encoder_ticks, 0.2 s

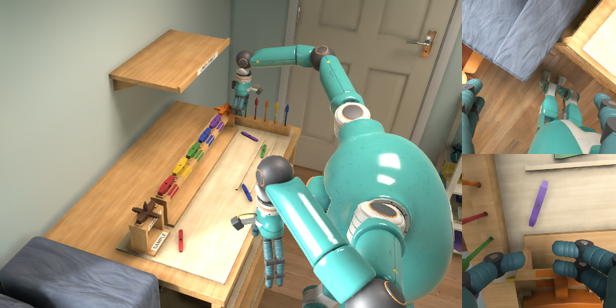R joints 96 102 -96 76 -70 76 96, 428 -610 122, 1 0 -100, 25 97 1, 27, tips 0 -23 130, 12 21 130, -12 22 130. L joints 116 104 -66 131 -56 101 -13, 301 300 292, 0 0 -100, 34 -94 0, 126, tips 0 75 145, 12 -74 147, -12 -74 147. Torso joints 450. Base. Camera 334 991 1063, 6 -81 -59, -99 -11 4
3135,3206,960,2909,1255,2913,3135,27,0,-23,130,12,21,130,-12,22,130,3362,3231,1297,3541,1413,3193,1904,126,0,75,145,12,-74,147,-12,-74,147,450,0,0,2048

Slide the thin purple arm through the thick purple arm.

3133,3220,961,2929,1251,2909,3141,28,0,-23,130,12,21,130,-12,22,130,3362,3231,1297,3541,1413,3193,1905,126,0,75,145,12,-74,147,-12,-74,147,450,0,0,2048
